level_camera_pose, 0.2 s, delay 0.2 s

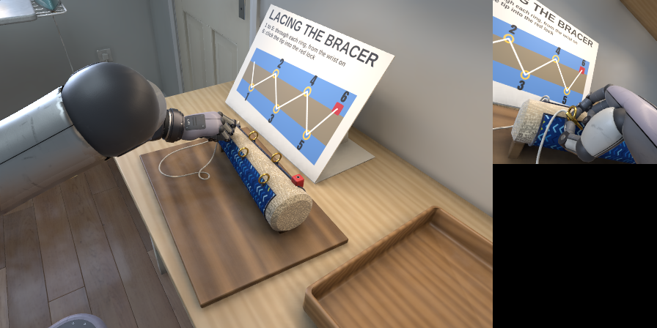R -42 419 607, 43 79 44, 89 -45 -6, 1, tips 15 29 90, 15 50 92, 6 37 57, -8 35 50. Base. Camera 509, 1 63 77, 100 -1 0
R489605402543579544589455494001t500500500i500500500m500500500r500500500 B500500500

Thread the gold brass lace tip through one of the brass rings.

R489606401539580545588452508001t500499500i501492496
